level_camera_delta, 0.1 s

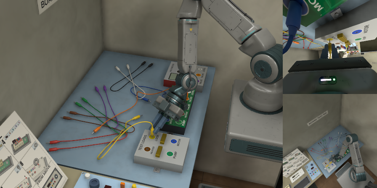R 62 934 1065, -56 65 -52, 70 2 -71, 11. Base. Camera 1008, 1 58 81, 100 -1 0

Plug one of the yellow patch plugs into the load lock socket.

R500503500500500500489 B500500500
